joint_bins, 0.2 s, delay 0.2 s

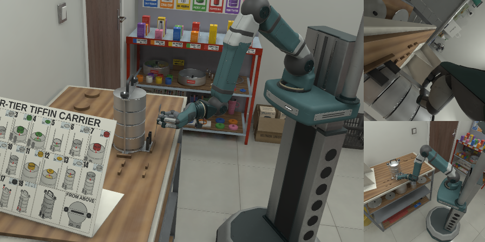R joints -8 45 122 -76 -90, 674 55 1040, 88 -48 -1, 48 88 -1, 0, tips 17 35 106, 19 54 108, 6 44 64. Torso joints 702. Base. Camera 1079 1163 1620, -37 -82 -45, -92 38 6

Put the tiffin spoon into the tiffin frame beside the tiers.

129 127 125 133 130 0 128 128 128 128 128 128 128 128 128 128 128 128 128
